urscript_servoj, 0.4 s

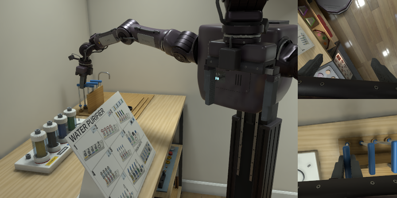R joints 139 73 105 33 49 47 18, 186 -877 947, 11 -17 -98, -84 -55 0, 13. L joints 157 29 -139 99 -78 53 139, 462 220 1178, 0 0 -100, 0 100 0, 110. Torso joints 708. Base. Camera 924 478 1363, -64 -70 -32, -73 68 -2
servoj([2.4345, 1.2766, 1.8402, 0.5719, 0.8626, 0.8283, 0.3207]) # right
rq_move(224) # right
servoj([2.7452, 0.5078, -2.4280, 1.7219, -1.3687, 0.9236, 2.4316]) # left
rq_move(0) # left
set_torso([0.708])
set_base([0.000, 0.000, 0.0000])

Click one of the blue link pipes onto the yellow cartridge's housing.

servoj([2.3511, 0.9487, 1.7820, 0.9326, 0.9326, 0.6595, 0.4141]) # right
rq_move(254) # right
servoj([2.7443, 0.5071, -2.4283, 1.7208, -1.3684, 0.9237, 2.4313]) # left
set_base([0.000, 0.000, 0.0002])
